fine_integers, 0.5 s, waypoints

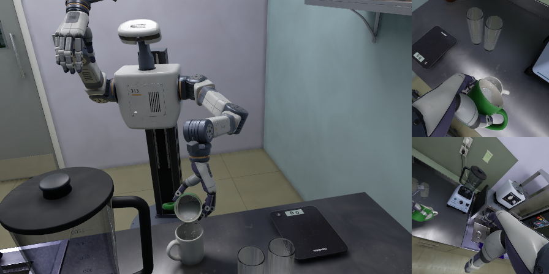R 625 -33 548, 0 0 -100, 100 0 0, 96, tips 15 -12 123, 21 106 124, 4 106 125, -13 107 122, -28 104 102. L 750 242 148, 23 -60 -76, -26 -80 55, 70, tips 15 -5 125, 21 -90 126, 4 -90 125, -13 -91 122, -28 -86 109. Camera 1524 359 733, -90 -7 -42, -5 100 -5
62530,-3306,54764,-22214,-22200,8,9600,1496,-1202,12307,2110,10563,12424,396,10632,12533,-1254,10667,12163,-2814,10435,10223,74998,24172,14797,24734,-2315,4047,7020,1543,-480,12459,2096,-8981,12558,401,-9019,12526,-1267,-9061,12160,-2785,-8574,10939

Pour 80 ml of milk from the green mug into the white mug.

62456,-3382,54792,-22219,-22204,0,9600,1492,-1200,12307,2112,10562,12425,393,10631,12533,-1256,10666,12164,-2815,10434,10224,74605,24777,17027,24285,-3651,8233,5522,1686,-4682,11661,2123,-6578,12438,521,-7714,12426,-1265,-8494,12180,-2822,-8466,10987
